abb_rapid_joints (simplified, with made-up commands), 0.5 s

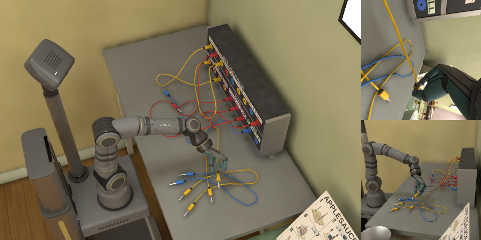R joints -19 -3 -23 114 -61 54 35, 438 -172 94, -25 -62 -75, 93 -37 1, 3, tips 13 29 105, 13 50 106, 5 38 52. Torso joints 390. Base. Camera 3 -1035 1580, 20 61 -77, 94 -34 -2
MoveAbsJ [-18.8,-3.0,-22.7,114.1,-61.1,53.7,35.5], v10, fine, tool0;
g_MoveTo 2.8;
Set_thumb [12.6,28.6,104.6];
Set_index [13.1,49.9,105.5];
Set_middle [5.4,38.2,52.4];
Set_torso [389.9];
Set_base [0.0,0.0,0.0];

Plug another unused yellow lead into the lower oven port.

MoveAbsJ [-26.6,-9.8,-14.8,115.4,-55.3,55.1,21.2], v200, fine, tool0;
g_MoveTo 0.0;
Set_thumb [13.7,42.4,100.0];
Set_index [15.4,36.1,100.6];
Set_middle [5.4,38.2,52.2];
Set_base [0.0,0.1,0.0];
